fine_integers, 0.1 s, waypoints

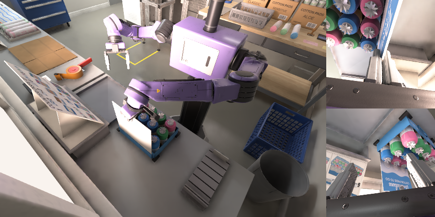R 376 -334 275, 37 37 -85, -71 71 0, 94. L 571 -60 252, -2 -32 -95, 100 -6 1, 6. Base. Camera 829 268 808, -53 -35 -77, -59 81 5
37616,-33410,27547,-10053,24202,2815,9400,57091,-5961,25176,21115,19767,-3456,602,0,0,0

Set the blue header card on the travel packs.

37624,-33341,27564,-10054,24203,2813,9400,57091,-5961,22576,21203,19873,-3368,0,0,10,0
